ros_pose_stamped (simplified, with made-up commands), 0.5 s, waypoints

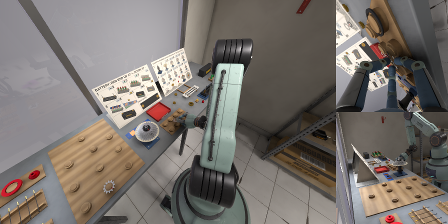R 278 -291 32, 83 -4 -56, -23 88 -42, 11, tips 0 -13 146, 12 7 146, -12 7 146. Base. Camera 22 149 673, 42 -52 -74, -77 -63 0
pose: {position: {x: 0.2785, y: -0.2912, z: 0.0323}, orientation: {x: -0.206, y: 0.858, z: -0.135, w: 0.452}}
gripper: {position: 0.0114}
thumb: {thumb_x: 0.0000, thumb_y: -0.0126, thumb_z: 0.1464}
index: {index_x: 0.0123, index_y: 0.0073, index_z: 0.1464}
middle: {middle_x: -0.0121, middle_y: 0.0074, middle_z: 0.1464}
base: {forward: 0.0000, left: 0.0000, turn_left: 0.000}

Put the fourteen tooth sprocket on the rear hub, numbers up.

gripper: {position: 0.0008}
thumb: {thumb_x: 0.0000, thumb_y: -0.0101, thumb_z: 0.1466}
index: {index_x: 0.0097, index_y: 0.0051, index_z: 0.1468}
middle: {middle_x: -0.0054, middle_y: 0.0034, middle_z: 0.1465}
base: {forward: 0.0001, left: 0.0001, turn_left: 0.000}
